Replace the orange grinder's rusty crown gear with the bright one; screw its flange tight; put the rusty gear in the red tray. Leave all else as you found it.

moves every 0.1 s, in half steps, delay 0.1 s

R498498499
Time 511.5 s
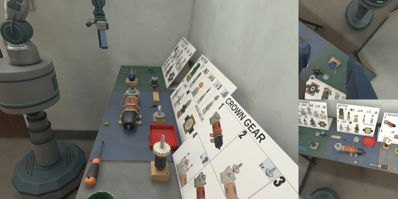C529 R429571539500600500463500593090e353452523

E510500
E535499
E568498
E600497
E618496
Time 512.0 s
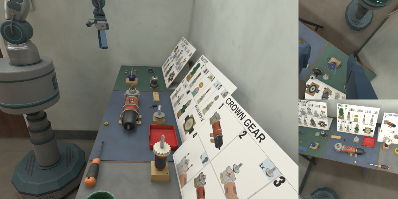C529 R429571539500600500463500593090e353452523

E618496
E599497
E565498
hold
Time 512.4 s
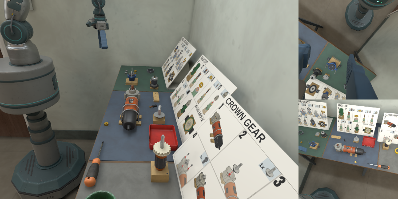C529 R429571539500600500463500593090e353452523

hold
hold
hold
hold
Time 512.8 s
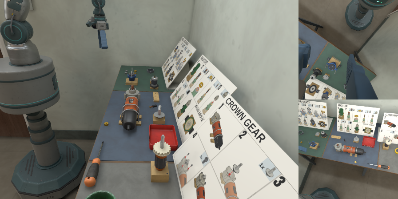C529 R429571539500600500463500593090e353452523

hold
E499499
E486484
E461456
E434423
E415402
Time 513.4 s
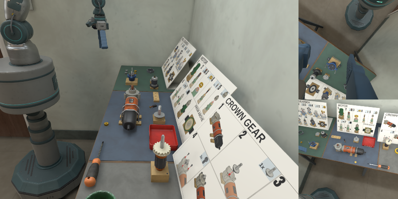C529 R429571539500600500463500593090e353452523

E414400
E432421
hold
hold
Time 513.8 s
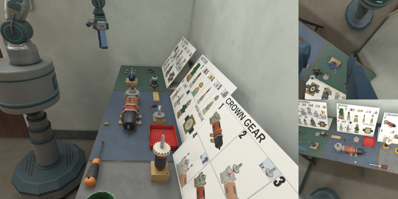C529 R429571539500600500463500593090e353452523

hold
hold
hold
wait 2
B501498498
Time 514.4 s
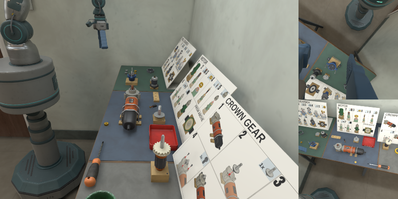C529 R429571539500600500463500593090e353452523

B503490492
R498498499 B506478484
B510465474
B513454466
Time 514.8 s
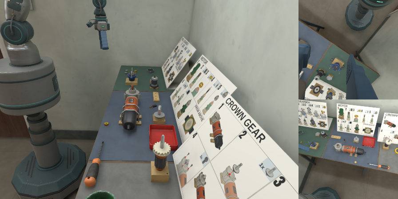C529 R435571528501600500467501594090e359452514

B515446459
B516439454
B516435451
B517434451
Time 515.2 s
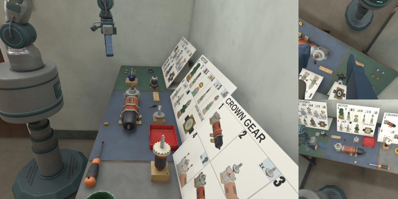C529 R449571497500600500478500597090e369452496

B517437453
B515442456
B513449462
B511458469
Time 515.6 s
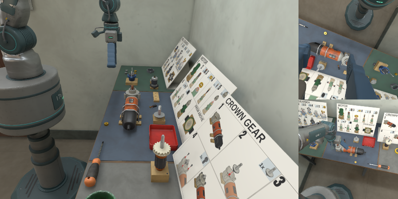C529 R460571457500600500491500600090e381452466

B509470477
B505483487
hold
hold
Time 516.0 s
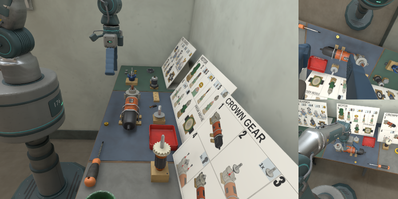C529 R464571440500600500496500600090e386452451

hold
hold
hold
hold
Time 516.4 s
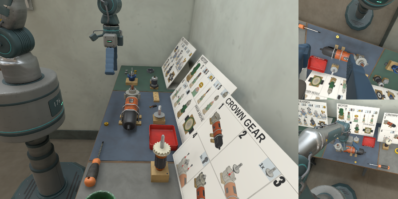C529 R463571440500600500496500600090e386452450

hold
R496502492502506500460
R497508478504512502460
R497518456508522506460
R498526436510532508475
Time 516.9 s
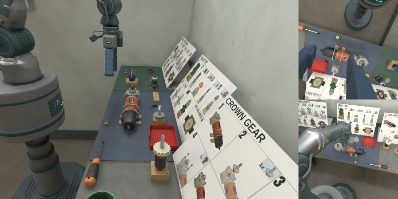C529 R463572438499600502502498600055e389453448

R498534418512542509500
R496538408513548511500
R496542403514550511500
R495542404515550510500
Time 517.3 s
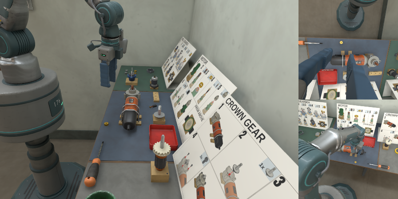C529 R463580420494599513532490594044e398459436

R496542405515550511500
R496540406514550511500
R499540405513552511500
R500540406514552512500
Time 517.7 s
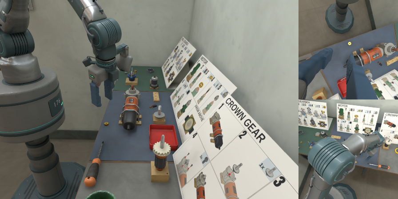C529 R463588403493596526561484578044e404466424

R499540405513550512500
R498540405515550511500
R500540406514550511500
R498540406514550511500
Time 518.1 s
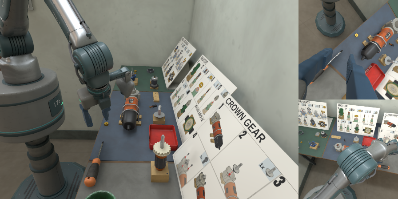C529 R463597382496592538586483548044e408478406

R500542405512548511500
R500540405511544509500
R500540410508536507500
R499538418507526506500
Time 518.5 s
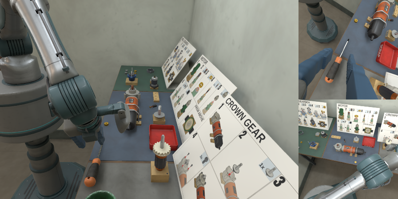C529 R463605362504588548598488515044e409494390

R499532435504514503500
R500526454500506500500
R500514478
R498506494
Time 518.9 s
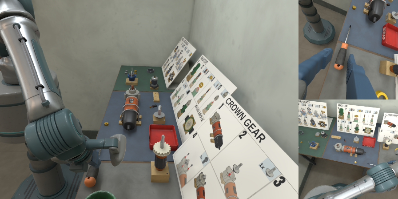C529 R464613347508586551600490501044e409510379

R498500500
hold
hold
hold
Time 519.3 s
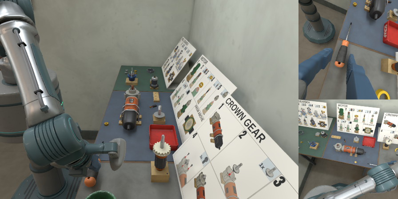C529 R464614347508586550600490502044e409510379

hold
hold
R498496504
R496494504
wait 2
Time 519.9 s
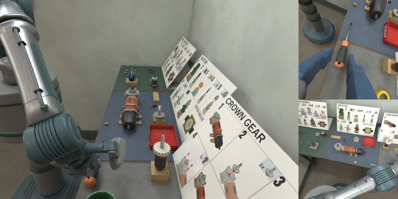C529 R463614347508586550599490502044e409509380

hold
R498504504
R500512506
R499524510
R501532512
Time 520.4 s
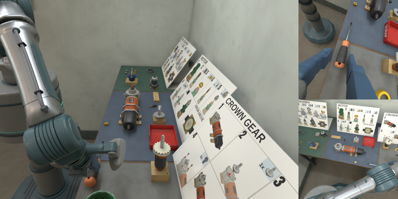C529 R464616347508586550600490502044e409511379

R499536512
R499534512
R497526510
R495516508
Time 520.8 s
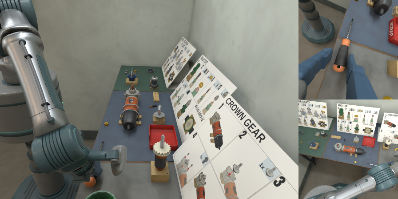C529 R464623349508586550600490502044e411514379

R496508504
R496504502
R496500502
hold
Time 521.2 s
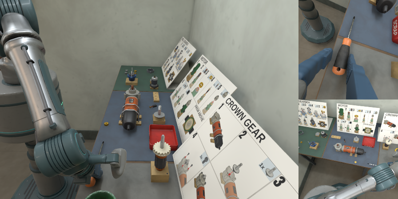C529 R463626350508586550599490502044e411515378

hold
R498496502500500500460
R498496502500500500460
R498496502500500500460
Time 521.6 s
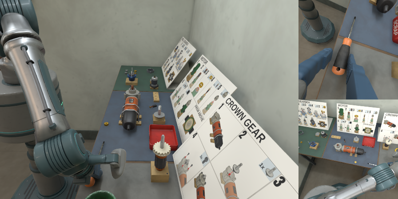C529 R463626350508586550600490502042e411515378

R498498502500500498460
R498498502500500498490
R498496502500500500490
R498496502500500500490
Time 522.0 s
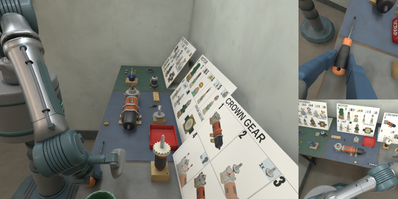C529 R463626350508586550599490502032e410515378

hold
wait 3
R498494504
R498490504
R498482502
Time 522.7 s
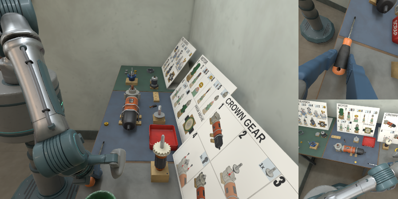C529 R463625350508586550599490502032e410514378

R498474502
R498462502
R498454502
R498446504
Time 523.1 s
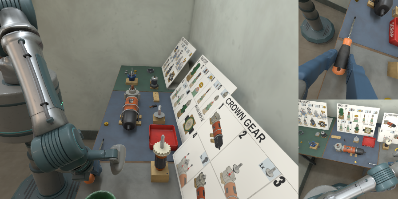C529 R463621350508586550599489502032e410511379

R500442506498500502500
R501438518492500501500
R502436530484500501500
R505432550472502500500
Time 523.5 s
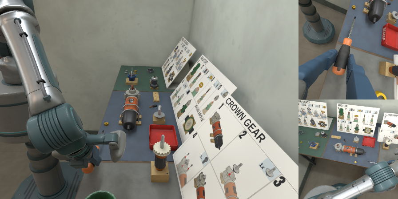C529 R464609352508588547599490502031e408498386

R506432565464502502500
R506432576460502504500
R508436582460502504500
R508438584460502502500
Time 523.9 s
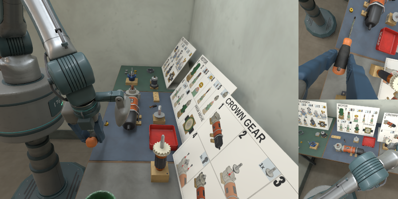C529 R465597363508596526600491502031e405479401

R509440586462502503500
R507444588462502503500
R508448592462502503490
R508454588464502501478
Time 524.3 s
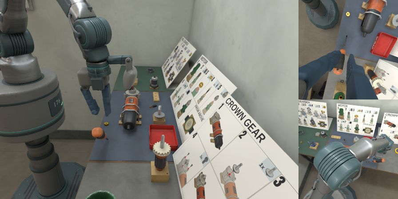C529 R467584383506600494600494503022e398461429

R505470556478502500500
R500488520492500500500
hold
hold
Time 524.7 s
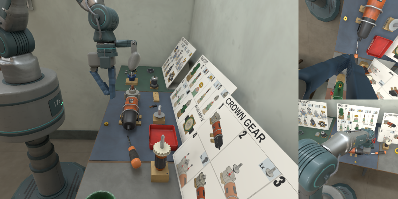C529 R468579393506598480600494503000e396458435

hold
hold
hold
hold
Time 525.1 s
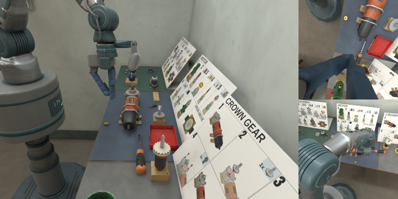C529 R468579392506598481600494503000e396458435

hold
R504504498498500500540
R512512492498500500540
R524524482498498498540
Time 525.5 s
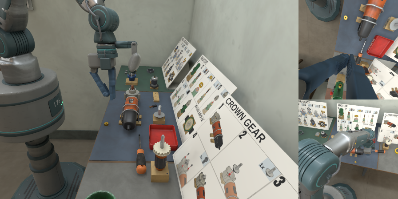C529 R469580392506598480600495503010e396458435

R534534475498498498522
R547548465496498496500
R555556459494498496500
R559560458494498496500
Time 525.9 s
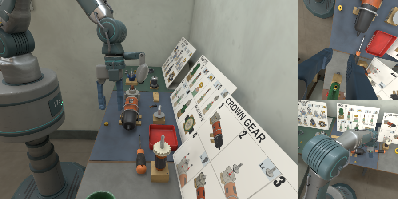C529 R479591384508597478600493504044e408467429

R561560458494496496500
R561562456
R560560456494496496500
R554558460494498496500
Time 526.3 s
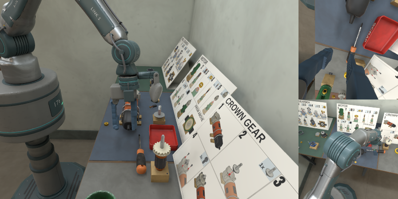C529 R492604375509597476599492507044e420480422

R548550466494498496500
R535540474496498496500
R525528481
R513516491
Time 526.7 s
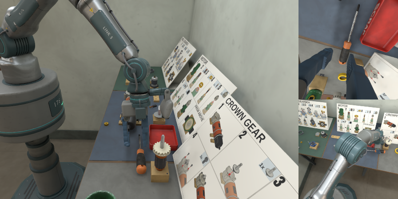C529 R500613369511596474599491508044e427490418

R502506498
R500500502
hold
hold
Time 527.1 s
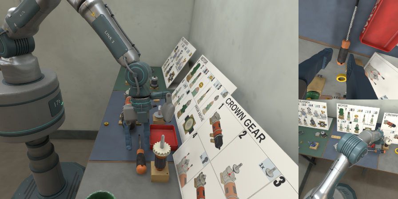C529 R501615368512596474599490508044e428491417

R498496502
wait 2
R498502502
R500510500
R502524498
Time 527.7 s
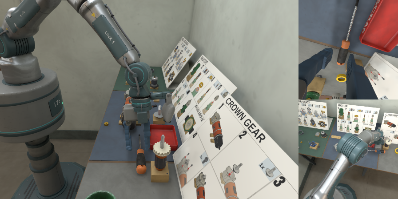C529 R501616368512596474599490508044e428492417

R504532498
R502534500
R500530500
R498524500498500498500
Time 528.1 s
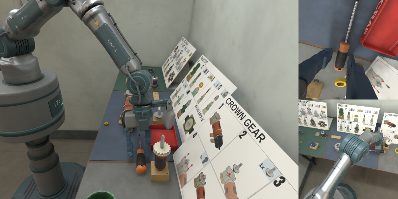C529 R502622368512596474599490508044e431496416

R496516500
R494508502
R494502502
hold
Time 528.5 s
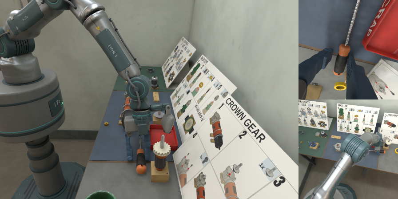C529 R502626368512595473599489508044e432498415

hold
R498498502500500500460
R498498502500500500460
R498498502500500500460
hold
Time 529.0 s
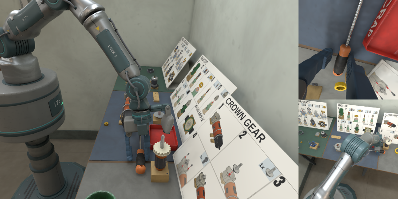C529 R502626367512596473599490508037e432498415

R498496502500500500470
hold
hold
hold
R502492502
